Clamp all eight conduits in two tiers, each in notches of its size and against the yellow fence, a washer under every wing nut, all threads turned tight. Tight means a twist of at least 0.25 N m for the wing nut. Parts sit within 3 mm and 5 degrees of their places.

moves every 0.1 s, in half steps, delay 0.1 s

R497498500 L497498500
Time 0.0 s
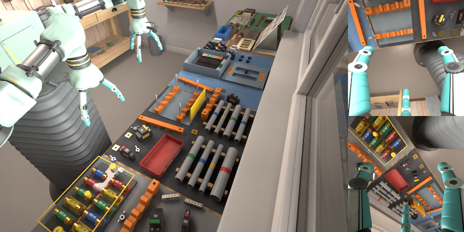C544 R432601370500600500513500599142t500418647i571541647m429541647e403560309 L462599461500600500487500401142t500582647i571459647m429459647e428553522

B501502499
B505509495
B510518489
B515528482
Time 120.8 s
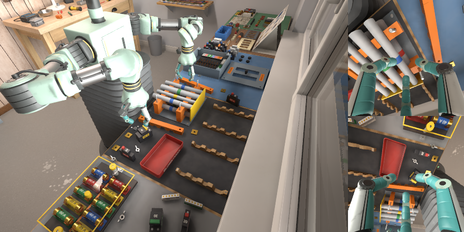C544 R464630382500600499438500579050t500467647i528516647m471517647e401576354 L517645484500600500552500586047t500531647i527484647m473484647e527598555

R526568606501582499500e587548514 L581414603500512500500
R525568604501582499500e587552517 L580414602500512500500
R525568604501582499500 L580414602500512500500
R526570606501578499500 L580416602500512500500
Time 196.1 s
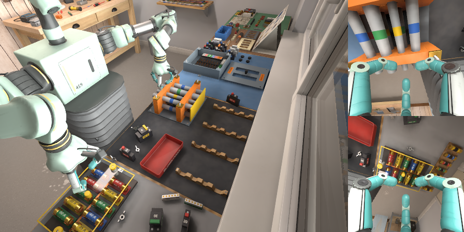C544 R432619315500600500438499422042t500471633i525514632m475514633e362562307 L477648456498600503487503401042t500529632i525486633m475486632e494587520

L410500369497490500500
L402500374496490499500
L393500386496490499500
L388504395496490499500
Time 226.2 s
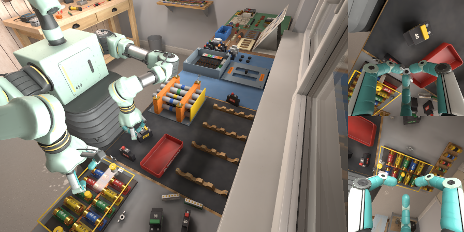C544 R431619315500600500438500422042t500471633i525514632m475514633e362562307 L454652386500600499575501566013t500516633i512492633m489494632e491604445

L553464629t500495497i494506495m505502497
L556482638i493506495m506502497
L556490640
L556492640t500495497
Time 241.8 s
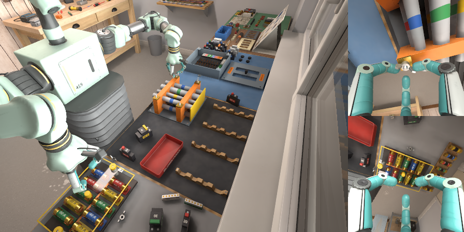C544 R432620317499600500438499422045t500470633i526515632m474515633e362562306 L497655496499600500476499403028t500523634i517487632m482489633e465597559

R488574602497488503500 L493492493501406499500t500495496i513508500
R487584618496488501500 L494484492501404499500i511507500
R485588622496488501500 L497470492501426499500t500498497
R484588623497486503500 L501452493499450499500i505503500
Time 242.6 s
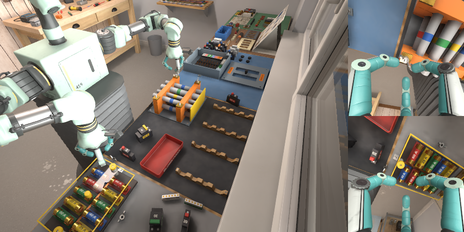C544 R428646351496600494449493414046t500469633i527515632m473516633e381571307 L499641493500600500534500406035t500523632i528493633m479488633e469596555

R492596615497486503500 L599406473i493495500
R498604603497486503500 L608412468500498500500
R493610574497488503500 L613414467e565450421
R485608544 L606418468501498499500e557438421
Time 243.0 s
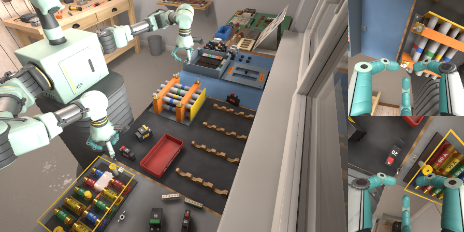C544 R427662368495599491456490411046t500469633i527515632m473516633e401580313 L516627489499600499535500406033t500524633i521488633m479488633e480592545

R482582519 L577438477501498499500
R485552507501498499500
L515482495
hold
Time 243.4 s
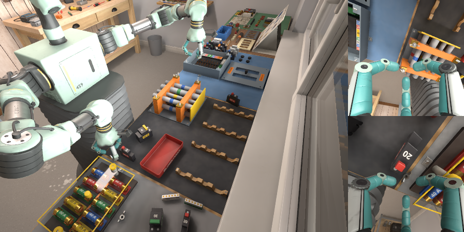C544 R425673370495599491458490410046t500469633i527515632m473516633e405588314 L526620486499600500536500407033t500524633i521488633m479488633e484585538

R497500500
L497496500
hold
hold
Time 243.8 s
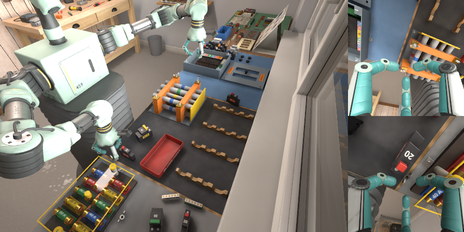C544 R425673370495600492458490410046t500469633i527515632m473516633e405589314 L526620487500600500536500407033t500524633i521488633m479488633e484585538

hold
hold
R499498499
R497498497
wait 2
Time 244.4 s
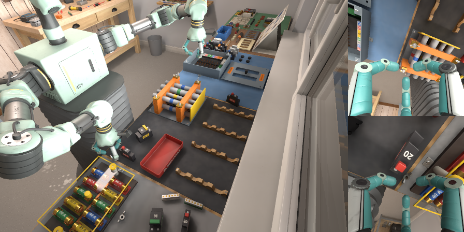C544 R425673370495600492458490410046t500469633i527515632m473516633e405589314 L526620487500600500536500407033t500524633i521488633m479488633e484585538

hold
hold
R496524496500496500500
R494550492
R493566490500494500500e506544503
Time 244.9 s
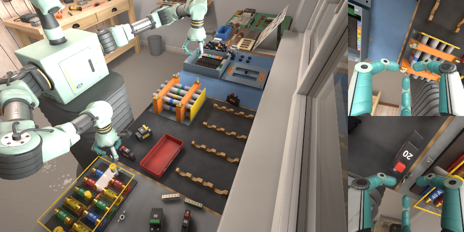C544 R425675370495600491459490409046t500469633i527515632m473516633e405590314 L526620487500600500536500407033t500524633i521488633m479488633e484585538

R493564493e507542504
R496544496
hold
hold
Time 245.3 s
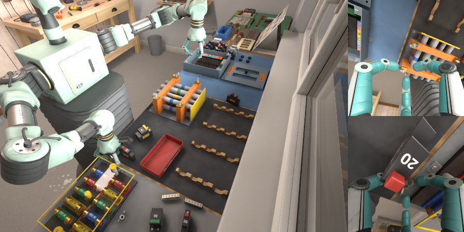C544 R425684369495599491460490409046t500469633i527515632m473516633e405596314 L526620486500600500536500407033t500524633i521488633m479488633e484585538

R497500500
Rt500499500
hold
Rt500502500i496498500m504498500
Rt500503500m504497500
Ri496498500m504497500
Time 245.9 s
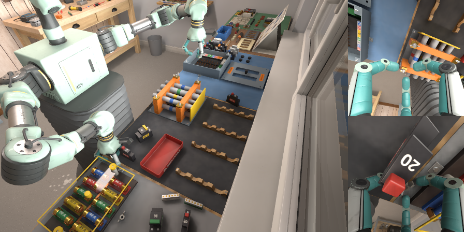C544 R425684369495600491460490409043t500470632i526515632m474515633e405596314 L526620487500600500536500407033t500524633i521488633m479488633e484585538

Rt500506500i496498500m504497500
Ri496498500m504498500
Ri496498500m505498500
Rt500503500i496498500m505498500
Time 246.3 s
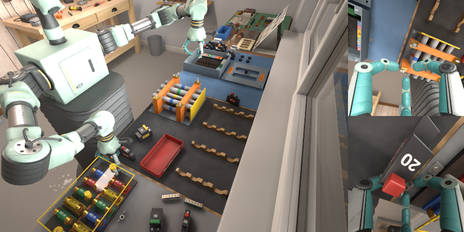C544 R424684369495600491460490409032t500476632i521512633m479512633e405596314 L526620486500600500536500407033t500524633i521488633m479488633e484585538

Rt500503500i496497500m504497500
Rt500503500i496497500m504497500
Rt500503500i496497500m504497500
Rt500504500i496498500m505498500
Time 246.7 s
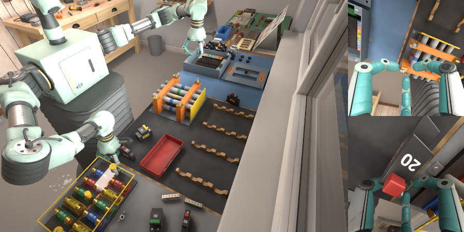C544 R424684369495600491460490409023t500479632i516509633m484509633e405596314 L526620486500600500536500407033t500524633i521488633m479488633e484585538

Rt500504500i496498500m505498500
Rt500504500i495498500m505497500
Rt500499500i496498500m502498500
Rt500501499i497498498m503498498
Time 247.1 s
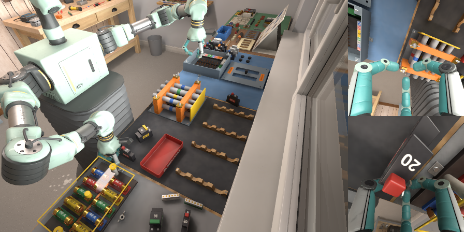C544 R424684369495600491460490409015t500483633i513507633m488507634e405596314 L526620487500600500536500407033t500524633i521488633m479488633e484585538

Rt500504497i495497495m506496495
Rt500507496i493496494m508495493
Rt500505497i495497496m507496495
R497494500
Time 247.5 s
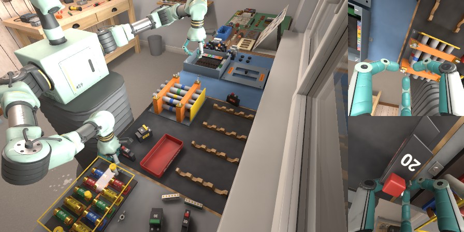C544 R424684369495600491460490409013t500483632i512507632m489506632e405596314 L526620486500600500536500407033t500524633i521488633m479488633e484585538

R499478501m506497496
R500454503
R509418503500502500500
R513390504500504500500
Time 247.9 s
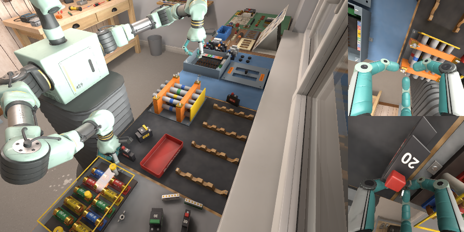C544 R425681369495600491460490409013t500483632i512507632m489507632e405592314 L526620486500600500536500407033t500524633i521488633m479488633e484585538

R519372515500508500500
R519372532500512500500
R529392562500520500500
R543418588500526500500t500505497i494496496m507496495
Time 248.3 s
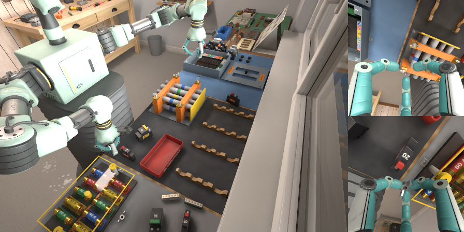C544 R428662372495600492456490411013t500483632i512507632m489507632e406579316 L526619486500600500536500407033t500524633i521488633m479488633e484585538

R556446609500530500500
R566464619500530500500
R570476623500530500500
R572480622501530501500
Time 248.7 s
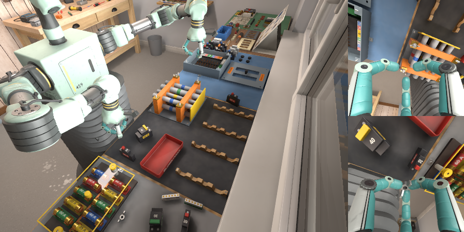C544 R436654388494599492443490418013t500483632i512506632m489506632e421577330 L526620487500600500536500407033t500524633i521488633m479488633e484585538

R573480623500532500500
R573480623500532500500
R573480623501532499500
R573480623501532499500
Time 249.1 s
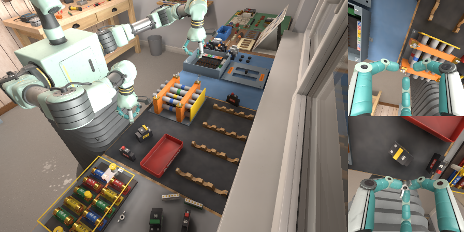C544 R448651407492599493431489429013t500483632i512506632m489506632e435577347 L526620486500600500536500407033t500524633i521488633m479488633e484585538

R573480623501532499500
R573480623501530499500
R573480623500530500500
R571482619501530499500
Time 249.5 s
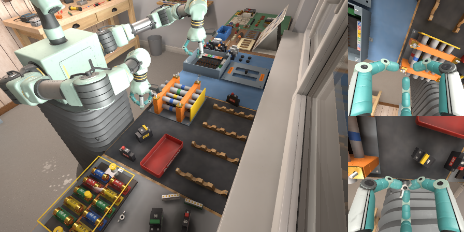C544 R460648426491599494420489441013t500483632i512506632m489506632e443578366 L526620487500600500536500407033t500524633i521488633m479488633e484585538

R561494606501528499500
R548506585501522499500
R529510556501514499500
R518508531
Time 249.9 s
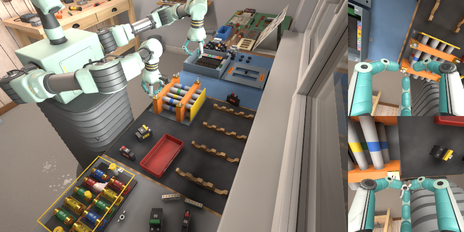C544 R469648442490599496412489453013t500483632i512506632m489506632e446580382 L526620487500600500536500407033t500524633i521488633m479488633e484585538

R507502513500504497500
hold
R497498500
hold
